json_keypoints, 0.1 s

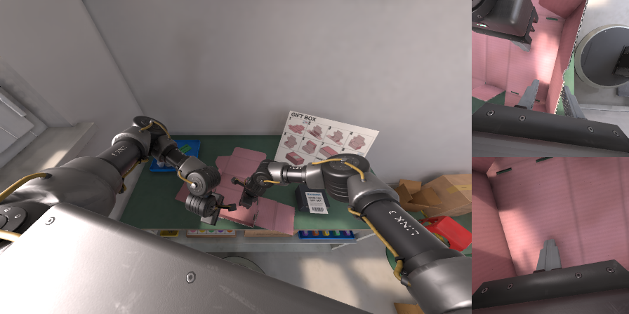R 436 86 797, 0 28 -96, 100 0 0, 0. L 333 155 868, 26 -14 -96, -97 0 -26, 45. Base. Camera 119 21 1545, 60 18 -78, 29 -96 0
{"right": {"points": [435.9, 53.0, 912.2, 426.0, 86.0, 796.9, 446.0, 86.0, 796.9]}, "left": {"points": [302.4, 171.9, 982.7, 301.9, 155.2, 859.5, 364.3, 155.2, 876.2]}, "base": [0.0, 0.0, 0.000]}

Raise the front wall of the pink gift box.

{"right": {"points": [436.4, 53.2, 901.3, 426.0, 86.1, 785.9, 446.0, 86.0, 785.9]}, "left": {"points": [329.0, 171.9, 980.6, 328.8, 154.8, 857.6, 390.4, 154.7, 874.1]}}
